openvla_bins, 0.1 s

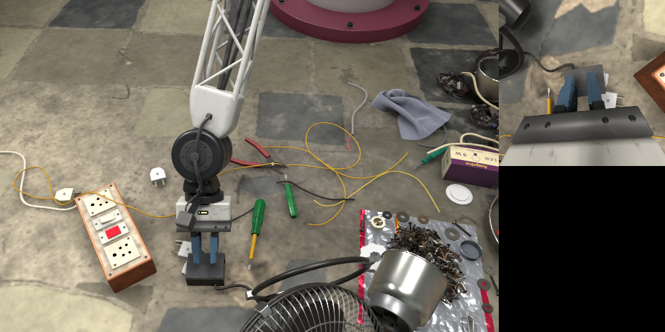R -80 162 766, 1 98 18, -100 0 1, 19. Camera 746, -1 -65 -76

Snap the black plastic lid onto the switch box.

128 126 134 125 128 128 52
